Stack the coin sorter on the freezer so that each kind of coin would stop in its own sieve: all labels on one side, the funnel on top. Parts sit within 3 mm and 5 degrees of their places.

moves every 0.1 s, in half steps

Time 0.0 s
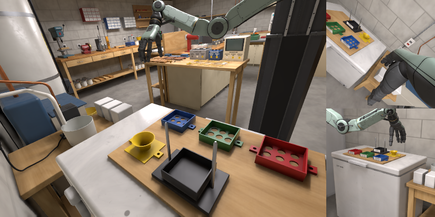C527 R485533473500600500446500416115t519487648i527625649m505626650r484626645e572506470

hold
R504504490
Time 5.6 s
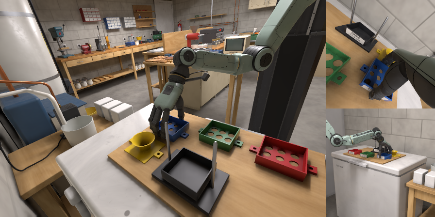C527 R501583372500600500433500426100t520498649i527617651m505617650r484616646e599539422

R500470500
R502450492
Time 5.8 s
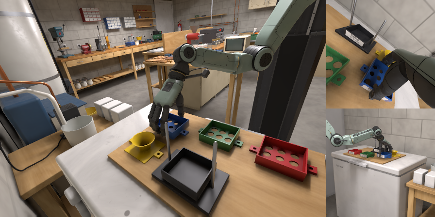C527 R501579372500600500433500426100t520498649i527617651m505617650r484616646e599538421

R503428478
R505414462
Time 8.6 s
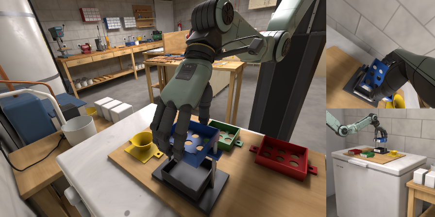C527 R510557318500600498434499425099t520498649i527616651m505616650r484616646e593523393

R500578500
R500572502
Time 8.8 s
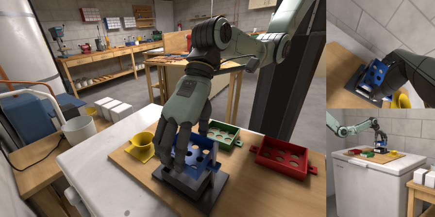C527 R510565318500600499434499425100t520498649i527616651m505616650r484616646e594525394

R502558502
R500540500
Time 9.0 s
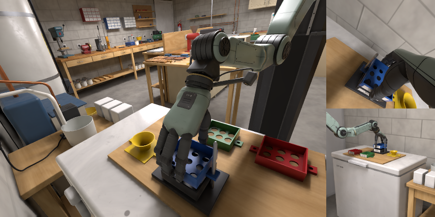C527 R510571318500600498434499425100t520498649i527616651m505616650r484616646e595526395

R502524500
R502510500
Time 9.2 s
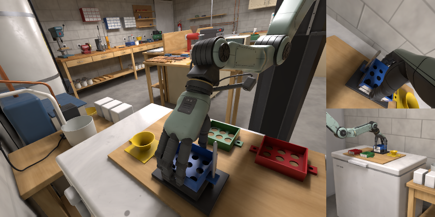C527 R510573318500600498434498425100t519498649i527616651m505616650r484616646e595527395

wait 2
R500502500t500510501i500495501m500498500r500498500
Rt500499500i500499500m500499500r500499500
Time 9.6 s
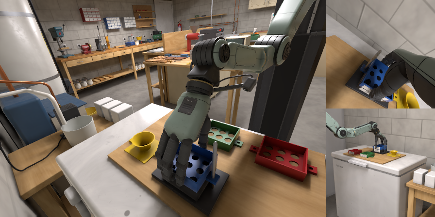C527 R510573318500600498434498425101t519497649i527617651m505617650r484616645e596527395

Ri500501500m500501500r500501500
Rr500501500
Rt500500501i500501500m500501500r500502500
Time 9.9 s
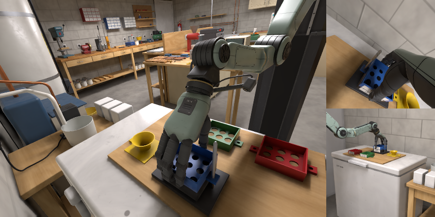C527 R510574318500600498434498425103t519495649i527618650m505617650r484617645e595527395

Ri500501500m500502500
Rt500499500i500501500m500502500r500502500
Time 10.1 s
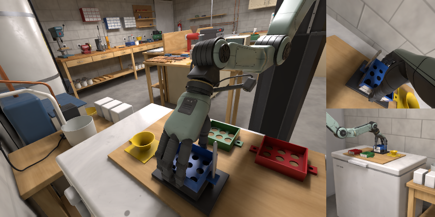C527 R510574318499600498434498425106t519494649i528619650m505618650r484618645e596527395

Ri500500501
R500492500t501497499i500501500m500504500r500505500
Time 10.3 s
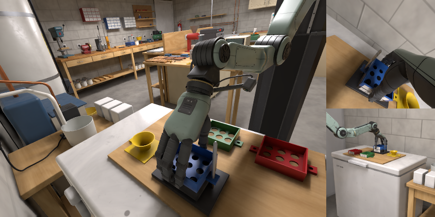C527 R510574318499600498434498425107t519494649i528620650m505619650r484619645e596527395

R500476500t501493498i500504499m500506500r500507500
R504456504i500505499
